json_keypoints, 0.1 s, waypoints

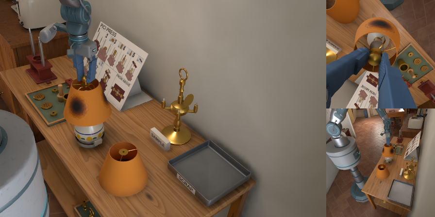R 515 187 300, 1 0 -100, -21 98 0, 25. Base. Camera -142 -660 948, 65 47 -59, 62 -78 7
{"arm": {"points": [514.6, 186.9, 419.8, 520.2, 165.1, 299.8, 510.5, 209.3, 299.8]}, "base": [0.0, 0.0, 0.000]}

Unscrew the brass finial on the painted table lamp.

{"arm": {"points": [507.5, 183.1, 418.5, 515.2, 176.5, 298.5, 499.1, 188.4, 298.5]}, "base": [0.4, -0.8, 0.001]}
